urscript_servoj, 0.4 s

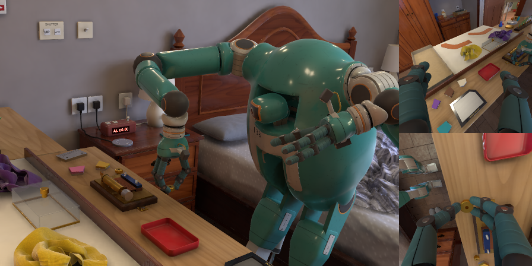R joints 90 45 -76 103 -98 83 -96, 447 -69 72, 0 1 -100, 99 -12 0, 15, tips 0 -16 145, 12 15 146, -12 16 147. L joints 12 58 35 134 -97 66 -102, 445 310 306, 76 -50 -41, -60 -78 -17, 126, tips 0 75 145, 12 -74 147, -12 -74 147. Torso joints 453. Base. Camera 1176 919 630, -61 -73 -31, -78 62 7
servoj([1.5749, 0.7825, -1.3294, 1.7980, -1.7043, 1.4459, -1.6700]) # right
rq_move(225) # right
set_thumb([0.000, -0.016, 0.145]) # right
set_index([0.012, 0.015, 0.146]) # right
set_middle([-0.012, 0.016, 0.147]) # right
servoj([0.2058, 1.0093, 0.6022, 2.3317, -1.6950, 1.1601, -1.7726]) # left
rq_move(0) # left
set_thumb([0.000, 0.075, 0.145]) # left
set_index([0.012, -0.074, 0.147]) # left
set_middle([-0.012, -0.074, 0.147]) # left
set_torso([0.453])
set_base([0.000, 0.000, 0.0000])

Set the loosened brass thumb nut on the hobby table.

servoj([1.5083, 0.7295, -1.3582, 1.7520, -1.7803, 1.3992, -1.4301]) # right
rq_move(255) # right
set_thumb([0.000, 0.004, 0.135]) # right
set_index([0.012, 0.001, 0.140]) # right
set_middle([-0.012, 0.000, 0.139]) # right
servoj([0.2053, 1.0086, 0.6025, 2.3314, -1.6944, 1.1597, -1.7738]) # left
